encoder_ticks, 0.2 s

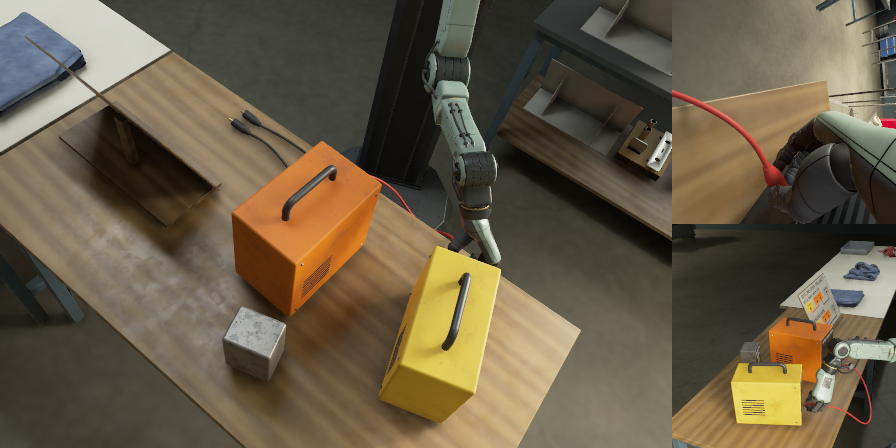R joints -15 17 87 10 -74 -85, 668 163 64, 49 -34 -80, 10 94 -34, 14, tips 20 41 148, 31 75 150, 7 73 150, -14 51 68. Torso joints 712. Base. Camera 1332 -81 1118, -56 -3 -83, -23 97 12
1879,2246,3039,2162,1210,1084,14,20,41,148,31,75,150,7,73,150,-14,51,68,712,0,0,2048

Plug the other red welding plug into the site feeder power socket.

1878,2241,3050,2161,1205,1087,0,23,69,137,28,59,145,7,59,143,-14,51,68,712,0,0,2048
